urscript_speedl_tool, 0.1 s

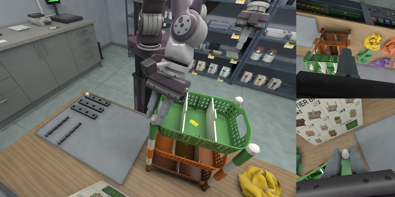R 32 283 233, -27 90 -35, -78 1 62, 23. L 395 201 560, -17 93 -32, 90 1 -45, 0. Base. Camera 680, 3 68 73, 100 -5 0

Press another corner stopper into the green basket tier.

speedl(in_tool([-0.011, -0.002, 0.026, 0.00, 0.00, 0.00]), a=5) # right
rq_move(251) # right
speedl(in_tool([0.000, 0.000, 0.000, 0.00, 0.00, 0.00]), a=5) # left
rq_move(255) # left
set_base([0.000, 0.000, 0.00])
